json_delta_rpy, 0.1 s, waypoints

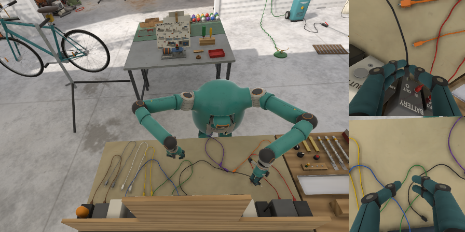R 372 -308 993, -22 6 -97, 1 100 6, 22, tips 0 -20 146, 12 18 147, -12 19 147. L 530 146 970, 10 0 -99, -54 84 -6, 5, tips 0 12 145, 12 -9 146, -12 -11 147. Base. Camera 973 -209 2038, -67 -9 -74, -2 100 -10

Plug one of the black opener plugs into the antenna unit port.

{"right": {"position": {"x": -0.1, "y": 1.0, "z": 0.3}, "rotation": {"roll": 0.0, "pitch": 0.1, "yaw": -0.5}, "thumb": {"thumb_x": 0.0, "thumb_y": -0.1, "thumb_z": 0.0}, "index": {"index_x": 0.0, "index_y": -0.8, "index_z": -0.1}, "middle": {"middle_x": 0.0, "middle_y": -0.8, "middle_z": -0.1}}, "left": {"position": {"x": -0.8, "y": 8.7, "z": -9.1}, "rotation": {"roll": -0.1, "pitch": 0.1, "yaw": 1.0}, "grip": 0.00, "thumb": {"thumb_x": 0.0, "thumb_y": -19.1, "thumb_z": -9.7}, "index": {"index_x": 0.0, "index_y": 14.9, "index_z": -7.0}, "middle": {"middle_x": 0.0, "middle_y": 17.0, "middle_z": -8.0}}, "base": {"forward": -0.1, "left": 0.0, "turn_left": 0.0}}
